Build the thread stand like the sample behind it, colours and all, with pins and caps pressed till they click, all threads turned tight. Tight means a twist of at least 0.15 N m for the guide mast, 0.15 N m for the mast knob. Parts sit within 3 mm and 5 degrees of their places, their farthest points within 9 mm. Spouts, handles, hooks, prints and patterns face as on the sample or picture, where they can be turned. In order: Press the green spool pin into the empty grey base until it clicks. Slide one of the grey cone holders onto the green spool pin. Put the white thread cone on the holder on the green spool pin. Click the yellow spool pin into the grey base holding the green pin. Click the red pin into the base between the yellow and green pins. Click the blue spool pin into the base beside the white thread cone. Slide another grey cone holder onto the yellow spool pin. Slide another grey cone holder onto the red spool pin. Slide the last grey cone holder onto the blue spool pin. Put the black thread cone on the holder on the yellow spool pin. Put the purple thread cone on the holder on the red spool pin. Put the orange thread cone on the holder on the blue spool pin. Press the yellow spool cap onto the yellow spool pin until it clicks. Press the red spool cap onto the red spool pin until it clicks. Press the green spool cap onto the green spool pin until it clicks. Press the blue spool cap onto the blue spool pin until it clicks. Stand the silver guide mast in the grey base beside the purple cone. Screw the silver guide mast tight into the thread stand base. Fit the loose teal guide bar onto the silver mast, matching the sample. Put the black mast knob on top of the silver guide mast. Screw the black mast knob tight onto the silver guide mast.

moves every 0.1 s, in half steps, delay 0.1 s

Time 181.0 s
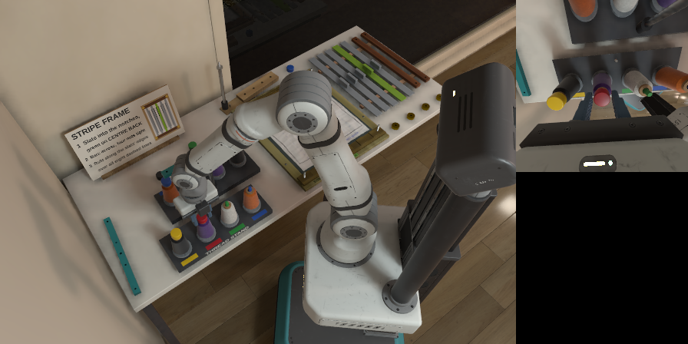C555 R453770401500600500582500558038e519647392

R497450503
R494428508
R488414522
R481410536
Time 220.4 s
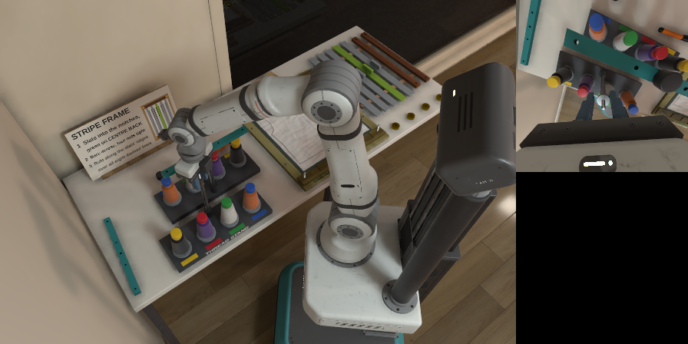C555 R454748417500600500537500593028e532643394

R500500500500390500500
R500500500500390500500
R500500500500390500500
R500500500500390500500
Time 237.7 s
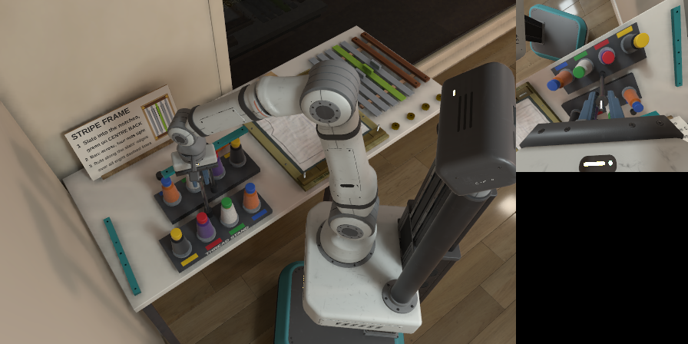C555 R454748417500600500400500495021e531643394

R501500498500610500500
R501500498500610500500
R501500498500610500500
R501500498500610500500
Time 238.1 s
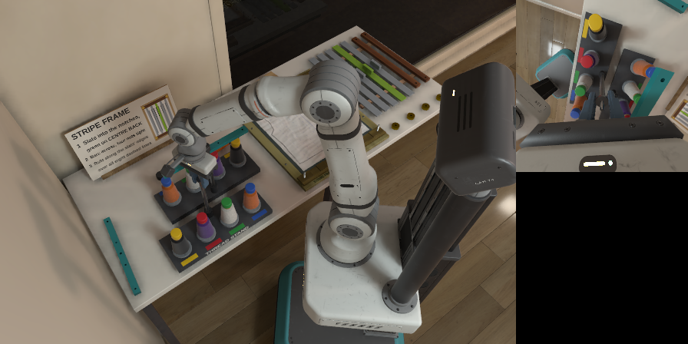C555 R454749417500600500422500563021e531643394

R501500498500610500500
R501500498500610500500
R501500496499610498497
R501500496499610498497
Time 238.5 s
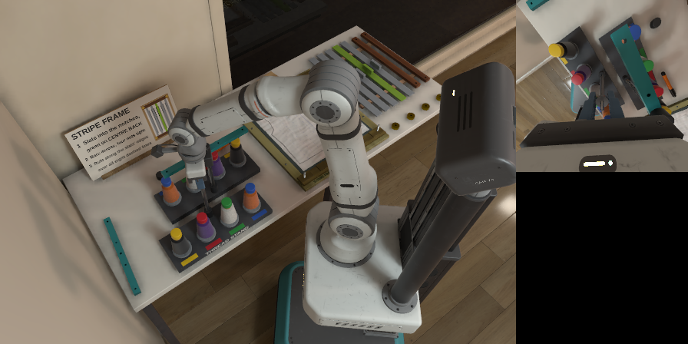C555 R454749417499600500494500600021e531643394

R501500496500610500500
R501500496500610500500
R503500495500610500500
R501500496500610500500
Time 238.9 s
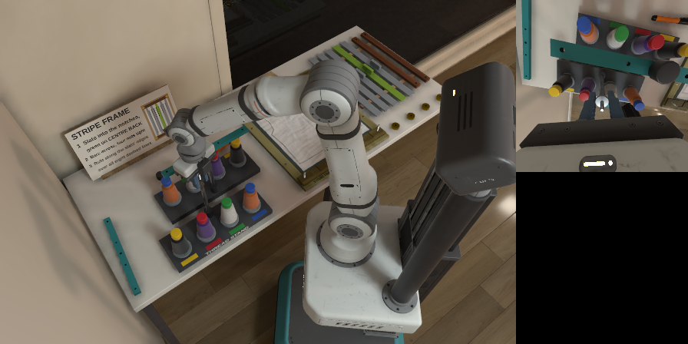C555 R454749417500600500577500564021e531643394

R501500496500610500500
R501500496500610500500
R501500496500610500500
R501500496500610500500
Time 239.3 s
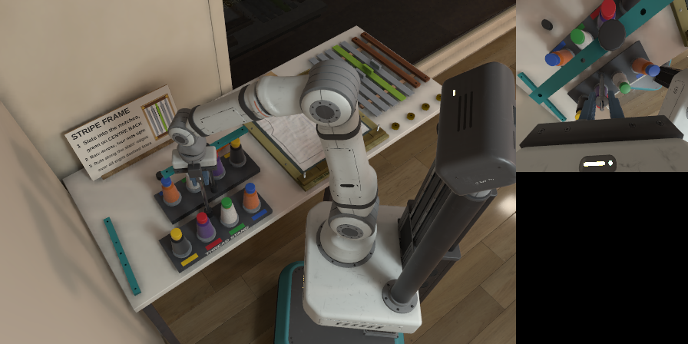C555 R454749417500600500600500497021e531643394

R501500496500610500500
R501500496500610500500
R501500496500608500500
R501500496500608500500
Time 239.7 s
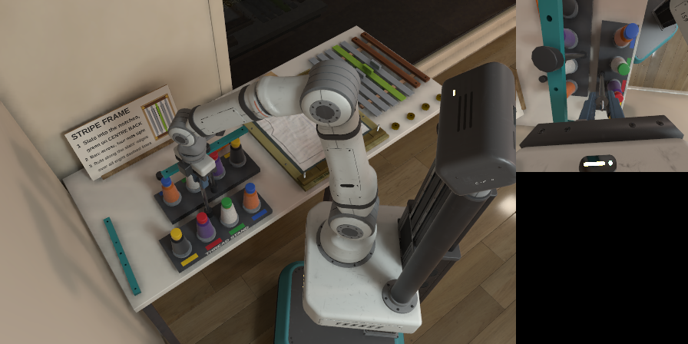C555 R454749417500600500565500424021e531643394

R499500496500608500500
R499500496500578500500
R499500496500534500500
hold
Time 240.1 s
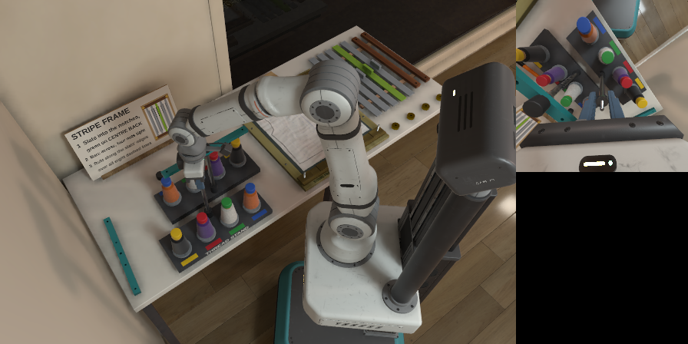C555 R454749417500600500496500400021e531643394

R499500496500500500497
R499500498500500500497
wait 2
R499500498500498500497
R499500498500498500497
R500500500500500500497
R500500500500500500497
hold
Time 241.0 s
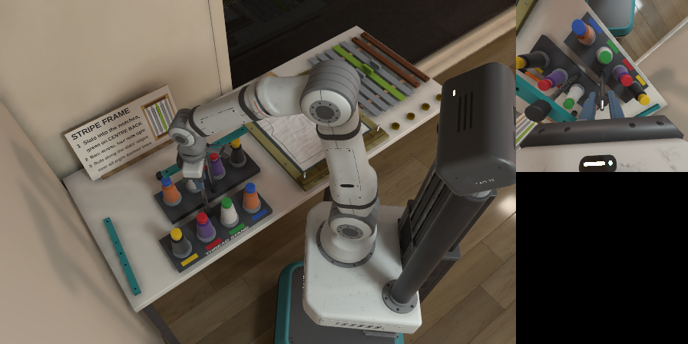C555 R454749417500600500494500400021e531643394

R500500500500500500497
R499500498500500500507
hold
R499500496500482500500
R501498498500440500500
R502498499500406500500
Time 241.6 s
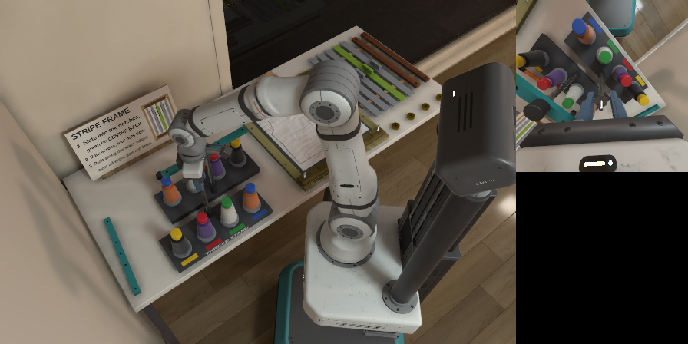C555 R454749417500600500506500400028e531643394

R500500500500392500500
R500500500498390501500
R500500500498390501500
R500500500500390500500
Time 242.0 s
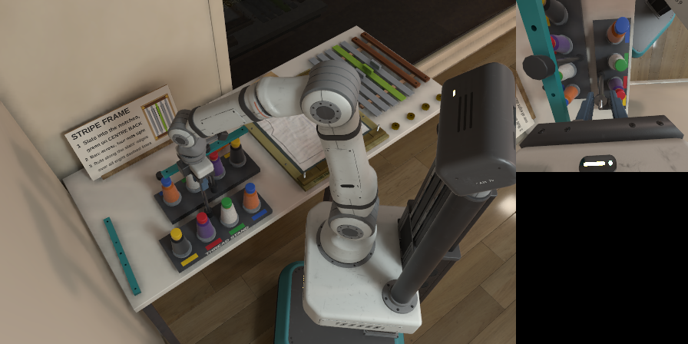C555 R454749417500600500569500427028e531643394

R500500500500390500500
R500500500500390500500
R501498502500392500500
R500498500500392500500
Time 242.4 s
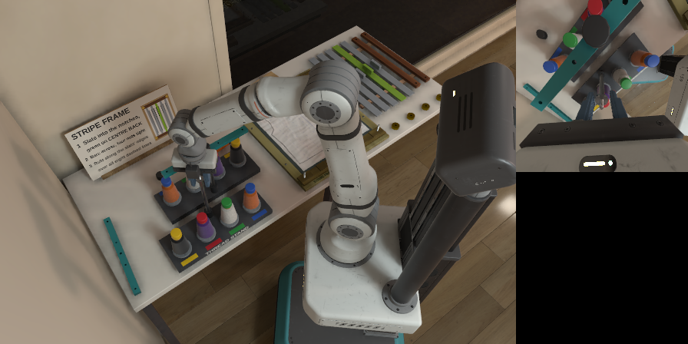C555 R454749417500600500599500512028e532643394

R500500500500390500500
R500500500500390500500
R500500500499390498500
R500500500499390498500
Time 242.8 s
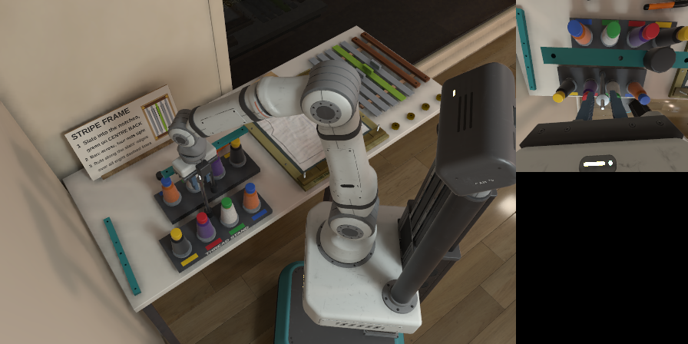C555 R454749417500600500558500581028e531643394

R500500500500390500500
R500500500498390501500
R500500500500390500500
R500500500500390500500
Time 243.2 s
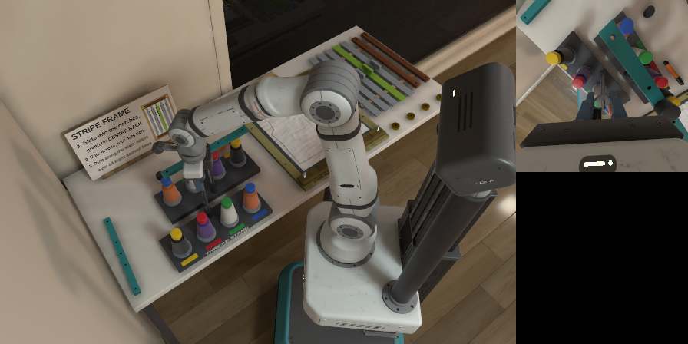C555 R454749417500600500479500598028e531643394

R502498499500390500500
R500498500500392500500
R500500500500392500500
R500500500498390501500
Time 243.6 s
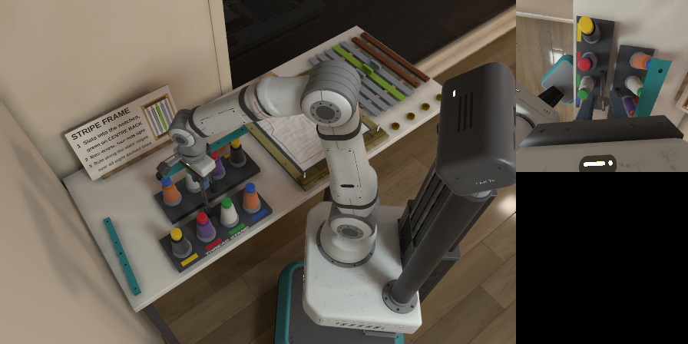C555 R454749417500600500420500560028e531643394

R500500500498390501500
R500500500500390500500
R500500500500390500500
R500500500500390500500
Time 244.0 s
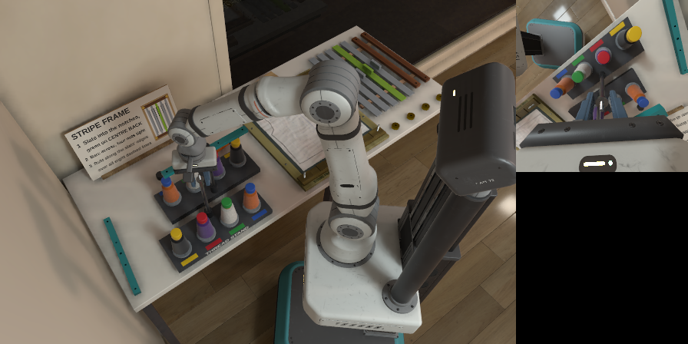C555 R454749417500600500404500471028e531643394

R500500500500390500500
R500500500500408500490
R500500500500450500500
R502500499500500500500
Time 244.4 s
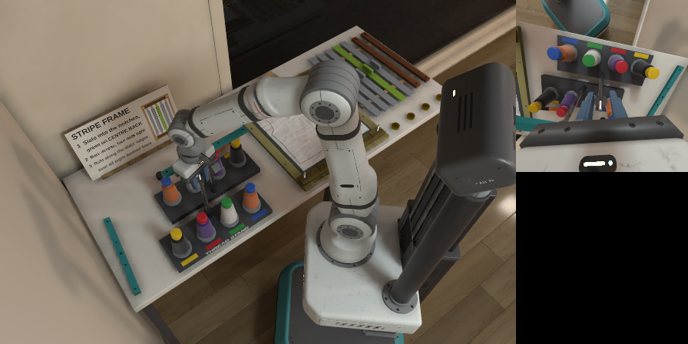C555 R454749417500600500447500415027e531643394

R499500498500556500500
R499500496500596500500
R499500498501610502500
R499500498501612502496
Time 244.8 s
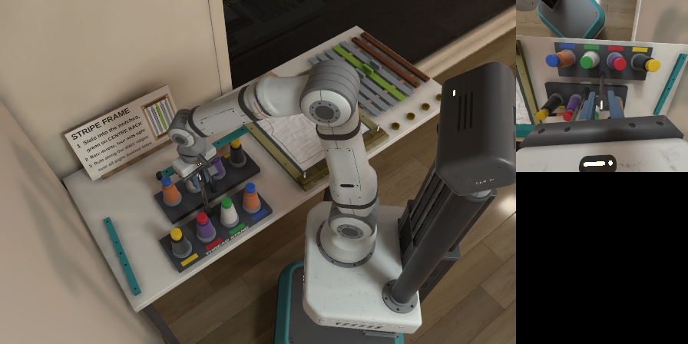C555 R454749417500600500421500439021e531643394

R499500498500612500500
R499500498500612500500
R501500498500610500500
R501500498500610500500
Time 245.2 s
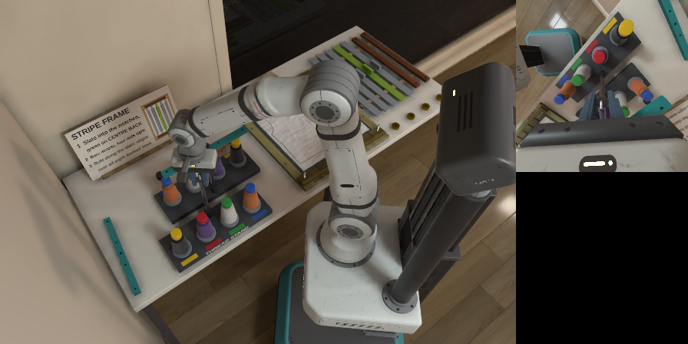C555 R454749417500600500404500528021e531643394

R501500498500610500500
R501500498500610500500
R501500498500610500500
R501500498500612500500
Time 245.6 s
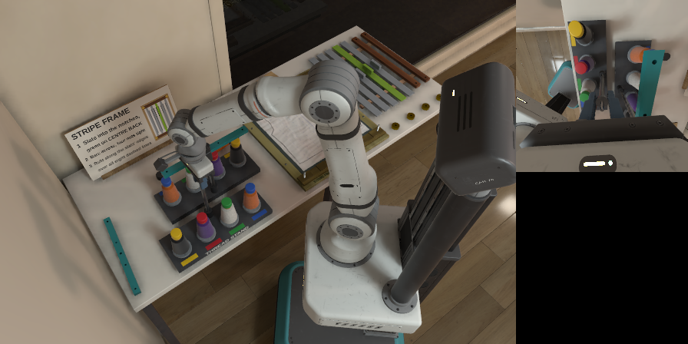C555 R454749417500600500456500590021e531643394

R503500497500612500500
R503500497500610500500
R503500495500610500500
R503500495500610500500
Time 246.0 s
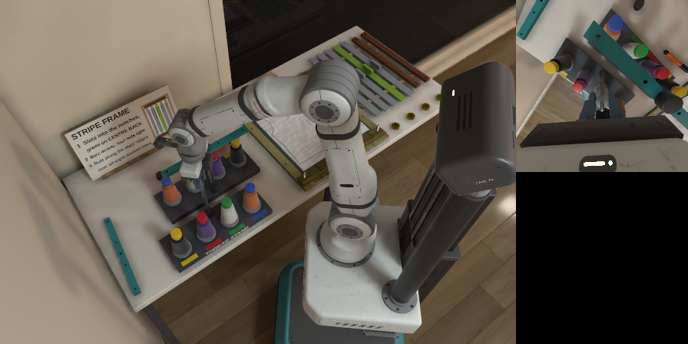C555 R454749417500600500536500593021e531643394

R503500495500610500500
R503500495499610498500
R503500495499610498500
R502500493500610500500
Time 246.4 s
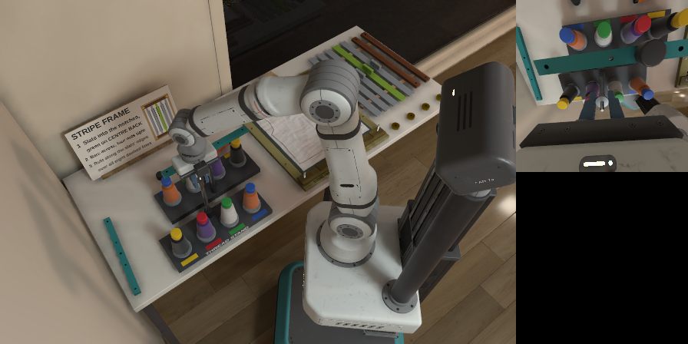C555 R454749417500600500589500546021e531643394

R500500494500610500500
R500500494500612500500
R501500496500612500500
R501500496500610500500
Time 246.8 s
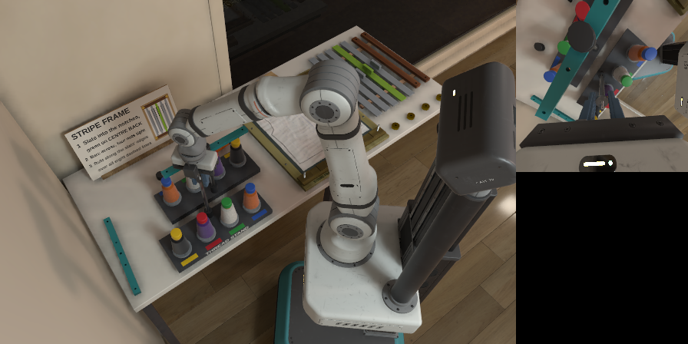C555 R454749417500600500590500455021e531643394

R501500496500610500500
R501500496500610500500
R499500496500610500500
R499500496500594500510
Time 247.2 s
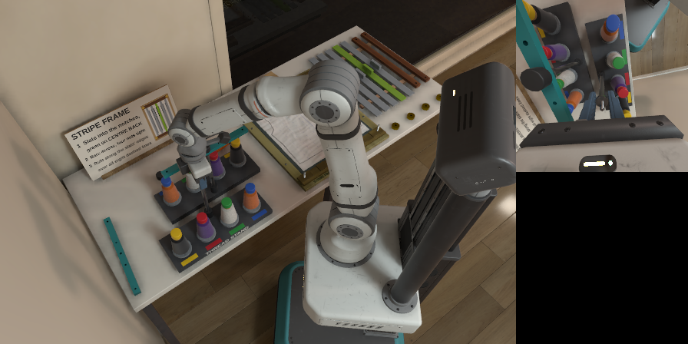C555 R454749417500600500528500404021e531643394

R499500496500552500507
R501500496500506500500
R501498498500460500500
R500498500500432500500
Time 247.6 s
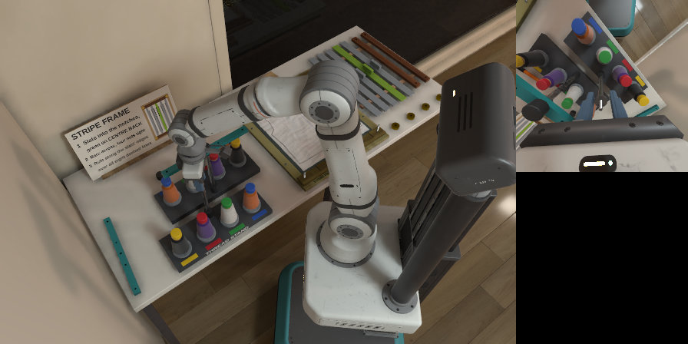C555 R454749417500600500502500400028e531643394

R501500502500424500500
R500500500500422500500
R500500500498422501500
R500500500498434501472
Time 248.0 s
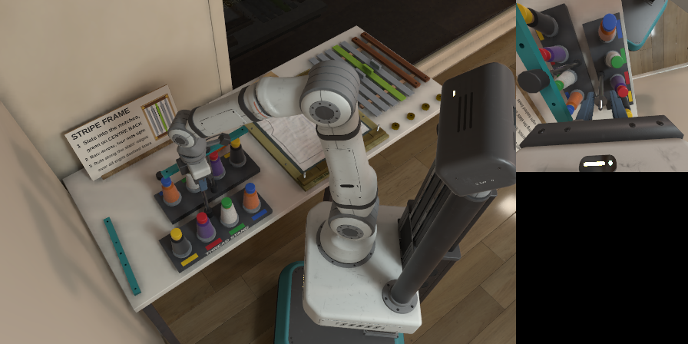C555 R454749417500600500550500414028e531643394

R501500502500464500500
R500498500500494500500
R501498498500518500500
R501498498500534500500
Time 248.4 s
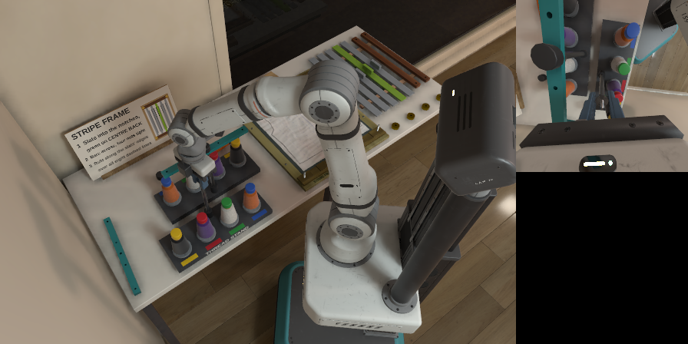C555 R454749417500600500572500431021e531643394

R501498498500540500500
R501498498500534500500
R501498498500520500500
hold
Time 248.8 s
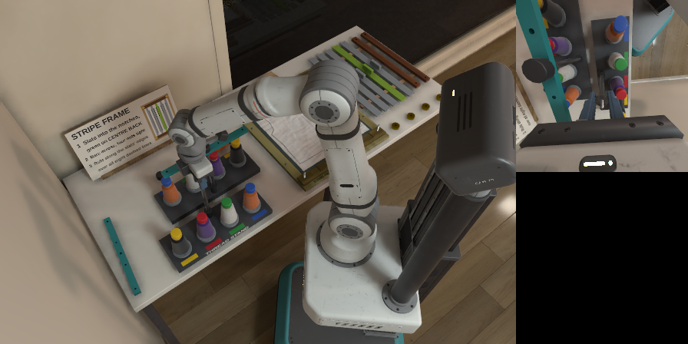C555 R454749417500600500555500416021e531643394

hold
R500500500500500500500
hold
hold
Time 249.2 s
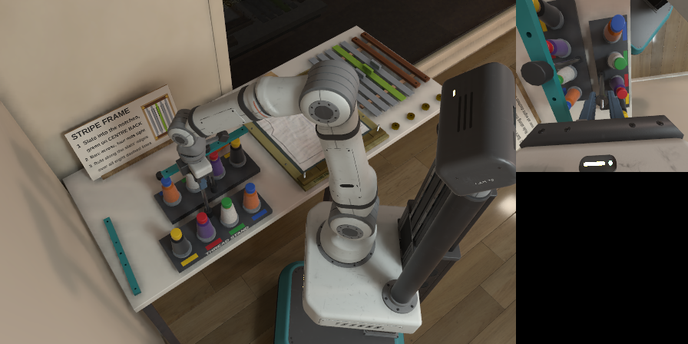C555 R454749417500600500554500416021e531643394

hold
R502500499500500500510
R502500499500500500506
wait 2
R500496500500500500506
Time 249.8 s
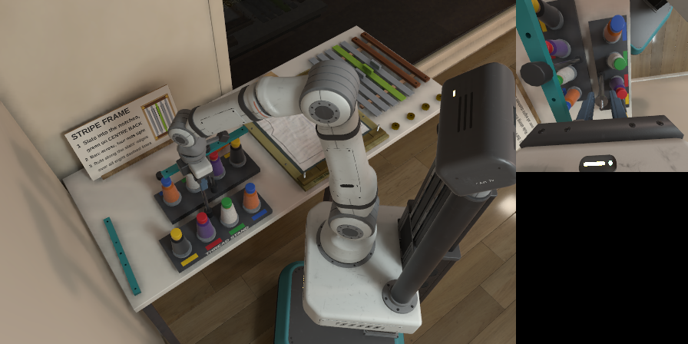C555 R454749417500600500554500416027e531643394

R499484498500502500500
R501470498500504500500
R502454499
R500446500500500500505
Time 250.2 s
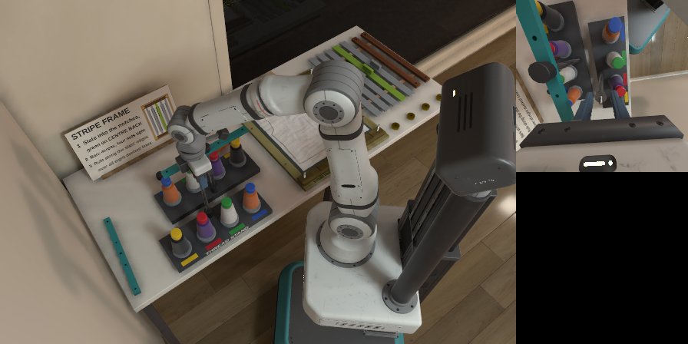C555 R454743417500600500552500415033e534642393

R495454497500498500500
R490468493500494500500
R476478480500484500500
R460484468500474500500
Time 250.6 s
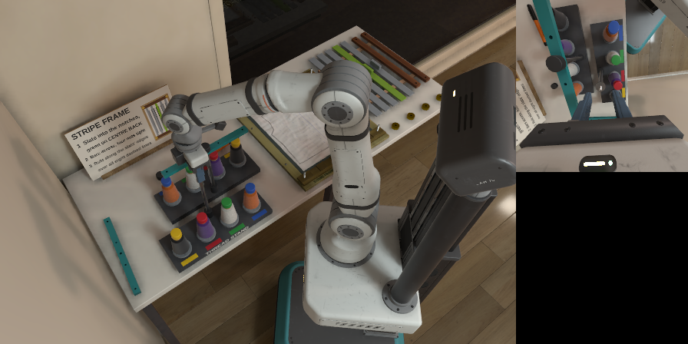C555 R452735415500600500557500418038e535642392

R447500465500468500500
R441516467500464500500
R439530474500464500500
R440538478500464500500
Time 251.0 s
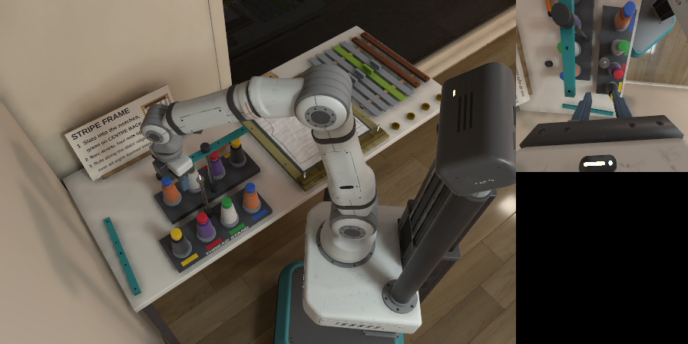C555 R439738407500600500577500436038e525645392

R439544484500464500500
R437548489498464501500
R436552493498464501500
R437554497500462500500
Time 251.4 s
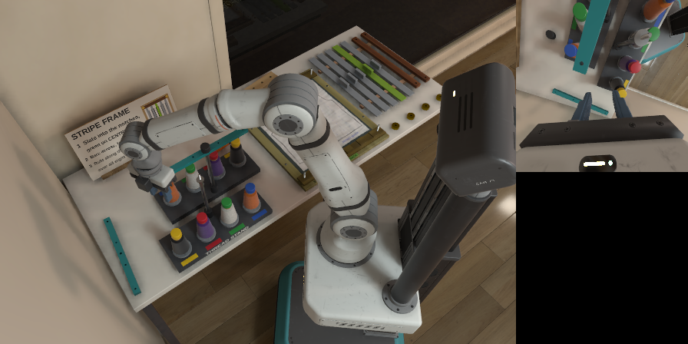C555 R426748405501600500591499459038e509651393

R436556501501462502500
R435558504501464502500
R435560506500464500500
R435560506498464501500
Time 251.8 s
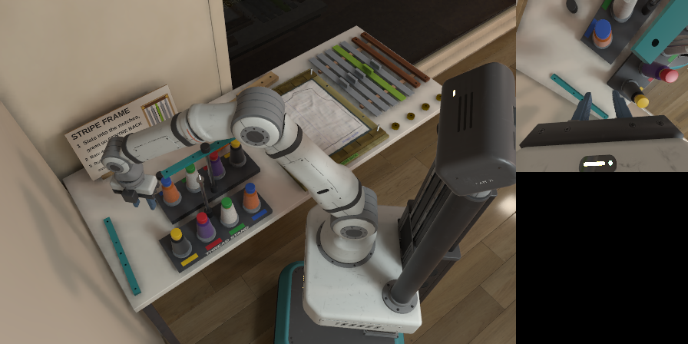C555 R411761405501600500599499487038e494661395

R436560508499464502500
R436558508501464502500
R435558506500464500500
R435560506500464500500
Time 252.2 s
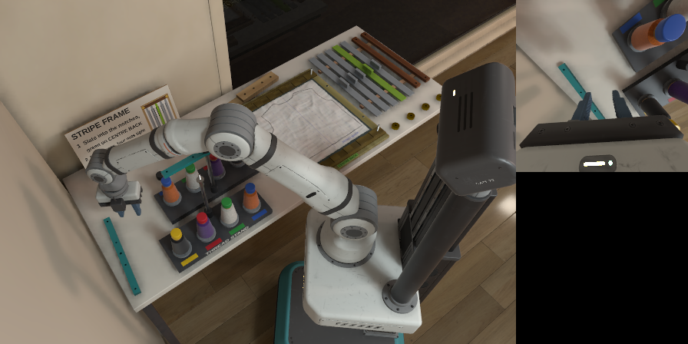C555 R397774407501600500599499514038e480675396

R435560506501464502500
R438556503501464502500
R444550499501468502500
R452542499498474501500
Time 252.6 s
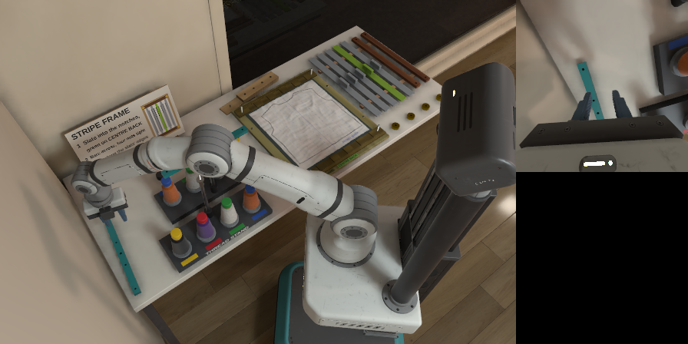C555 R383787407500600500592500540038e468691397

R466530499498480501500
R479522500501486502500
R489518499
R498516499
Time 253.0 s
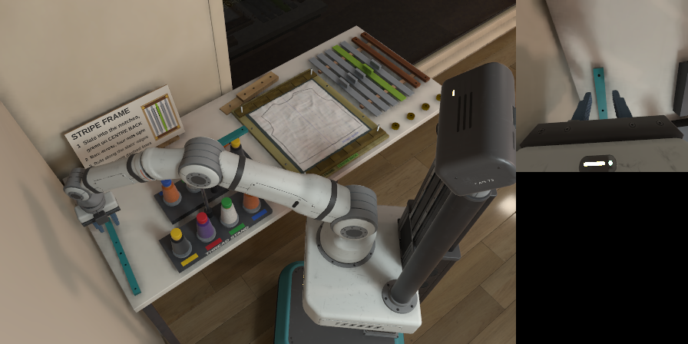C555 R378792407500600500587500550038e464699397

R500510500
hold
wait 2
R500500500
R501510498
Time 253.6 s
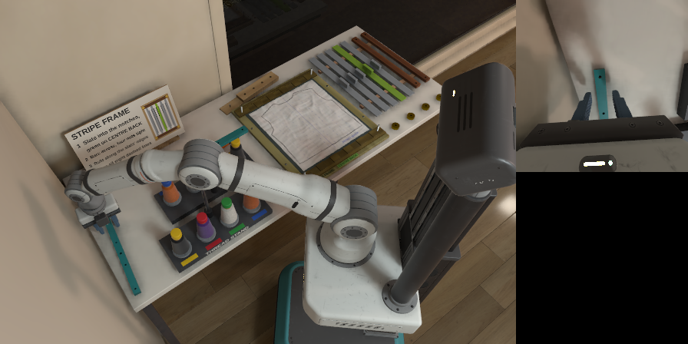C555 R378794407500600500587500550038e464700397

R501518496
R501520496
R501518498
hold
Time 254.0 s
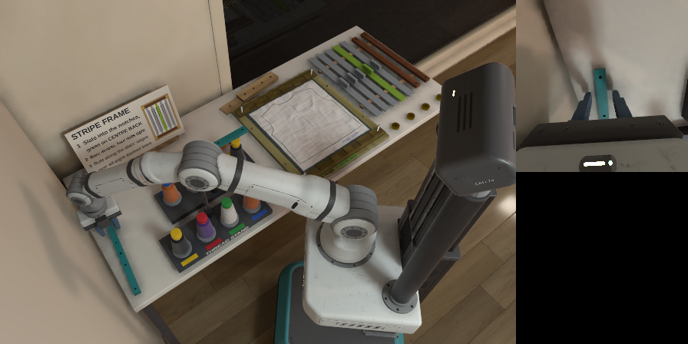C555 R378797406500600500587500549038e463702397

R500504500
R500500500500500500462
hold
hold
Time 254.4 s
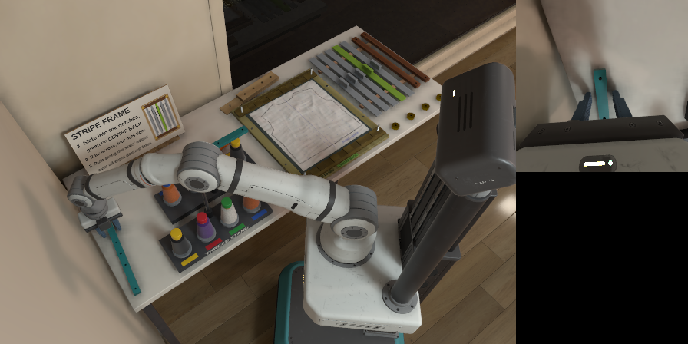C555 R378798406500600500587500549030e463702397

hold
hold
hold
R500498500
R500490500
